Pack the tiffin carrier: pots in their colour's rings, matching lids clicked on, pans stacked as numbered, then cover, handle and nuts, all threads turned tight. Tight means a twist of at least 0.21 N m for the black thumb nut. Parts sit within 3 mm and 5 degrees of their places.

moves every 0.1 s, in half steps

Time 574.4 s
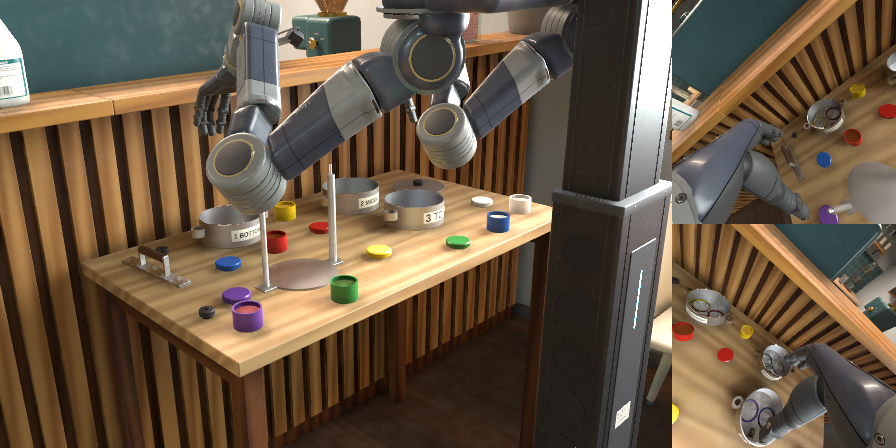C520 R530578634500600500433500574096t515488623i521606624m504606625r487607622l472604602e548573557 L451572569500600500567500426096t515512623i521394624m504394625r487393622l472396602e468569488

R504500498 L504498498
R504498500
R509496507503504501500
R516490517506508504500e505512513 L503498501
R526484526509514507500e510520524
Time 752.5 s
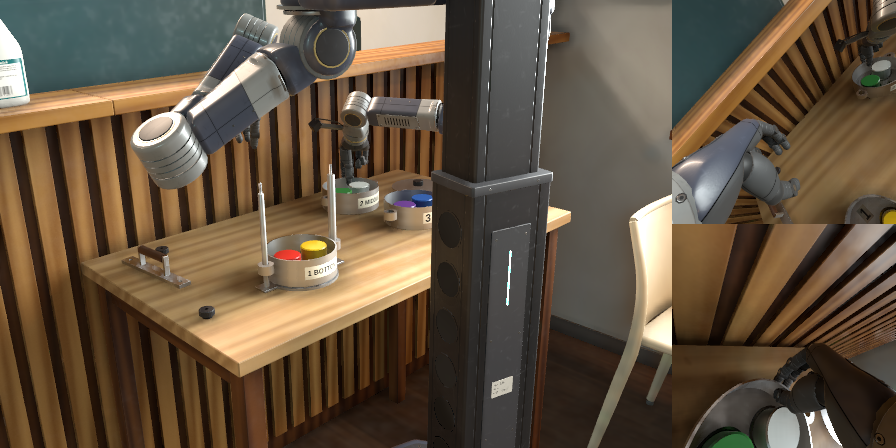C520 R505633697500600501494499600004t515538625i524556626m506556626r490540566l479539560e582587643 L454581597500600500545500411044t515483624i524424625m506424625r490460566l478461559e435565510

Rt501504499i500496499m500498499
Rt502519492i498490495m499492495r500500498l500500498
R496500495500492500500t505533482i495483491m499485490r500500497l501500497
R485498491500480500500t506539476i494480489m499482488r500500497
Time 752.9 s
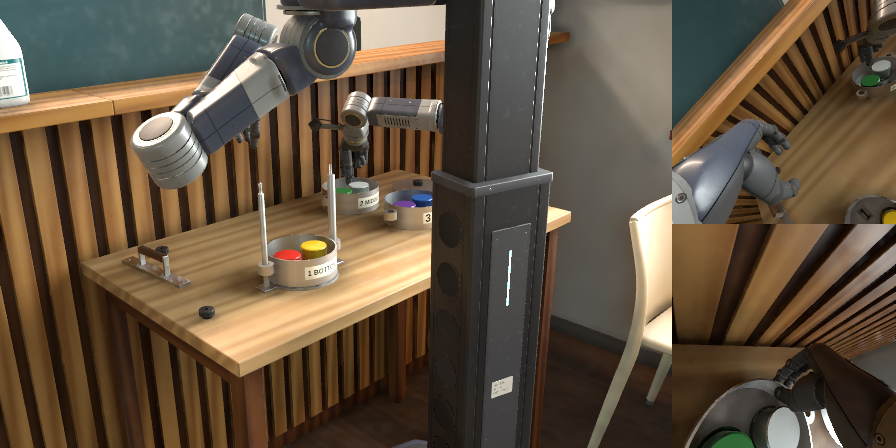C520 R505633697500600501493499600000t515541624i524553626m506553625r490540565l478539559e582587643 L454581597500600500545500411044t515483624i524424625m506424625r490460566l478461559e435565510

R474498485500464500500t506537477m500483489r500500497l501501497e509494507
R465498478500450500500t506537478i494479490m501482490r500500497e513492510
R459498469500440500500i493479489m500483490r500500497l501500498e512492508
R460498465500436500500r500500497l500500498e512492508
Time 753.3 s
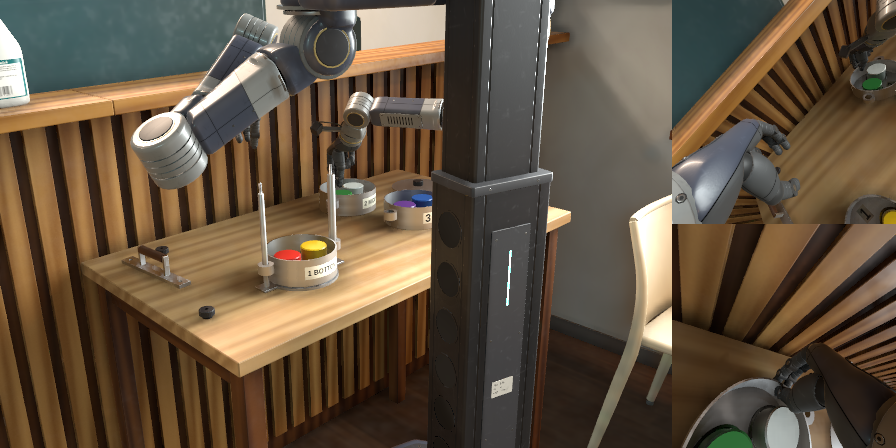C520 R497633692501600501458500591000t515542624i525553626m505553625r490540561l479540555e584586644 L454581597500600500545500411044t515483624i524424625m506424625r490460566l478461559e435565510

R460498460500434500500e509490511
R462498455500434500500r500501497l500500498e506486515
R465498452498434501500e505484517
R470498447498434501500l500501498e501482519
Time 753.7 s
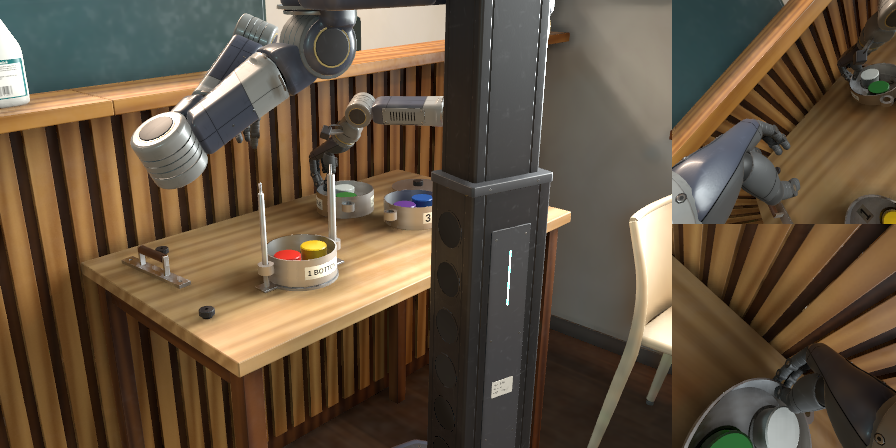C520 R490633684501600501423500564000t515542624i525553625m505553625r490540558l479540553e586583647 L454581597500600500545500411044t515483624i524424625m506424625r490460566l478461559e435565510

R476498445500434500500e499480518
R479498444500434500500r499501499
R483500442498434501500
R489500440500434500500i493479489r500501499l500501499
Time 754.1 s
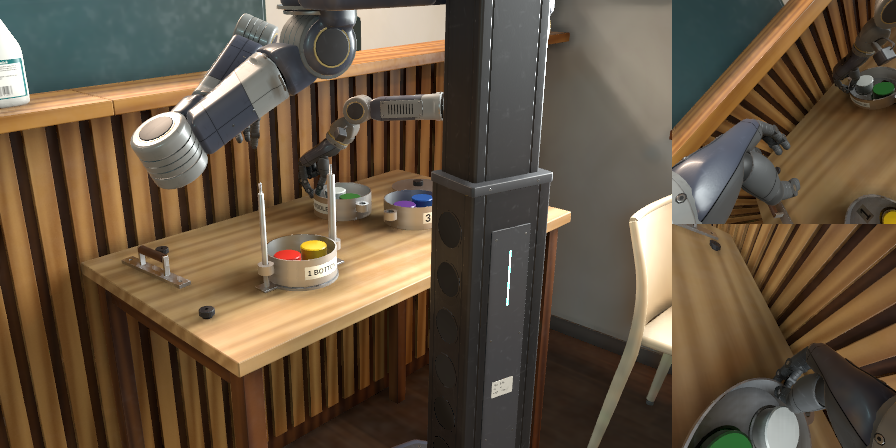C520 R483633670500600501401500513000t515542624i525553625m505553625r490541557l478541552e585579650 L454581597500600500545500411044t515483624i524424625m506424625r490460566l478461559e435565510

R495500439499434498500
R499500440499434498500
R503500443498434501500t505537478r499502499
R507500443498434501500e473488507
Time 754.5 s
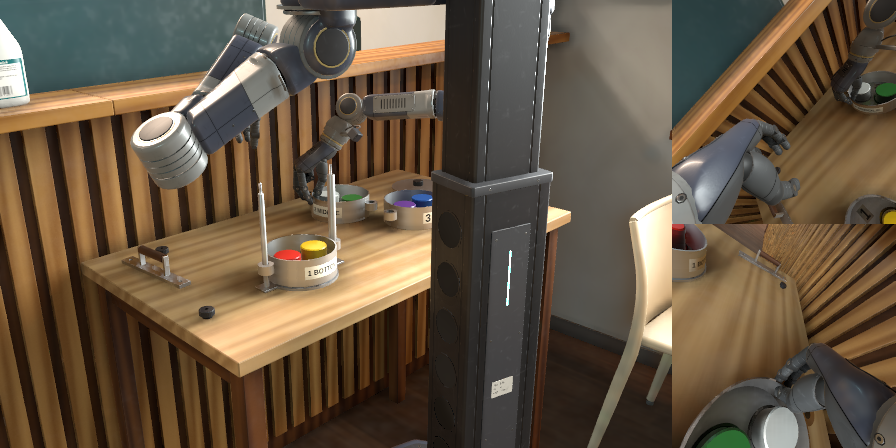C520 R482633658500600501407500464000t515542624i524553626m505552624r490542556l478542551e581577652 L454581597500600500545500411044t515483624i524424625m506424625r490460566l478461559e435565510

R512500445500434500500
R518500448500432500500
R522500452499432498500
R525500455499434498500
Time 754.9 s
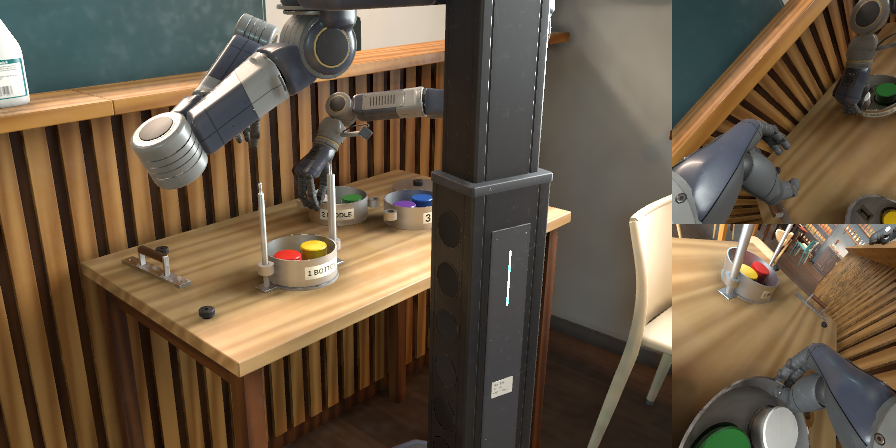C520 R486633646500600500436500423000t515542624i524553626m505552624r489543555l478542551e574575652 L454581597500600500545500411044t515483624i524424625m506424625r490460566l478461559e436565510

R527500461500436500500e467484505
R528500467500438500500e467482505
R525500472500446500500e468486502
R522500480500456500500
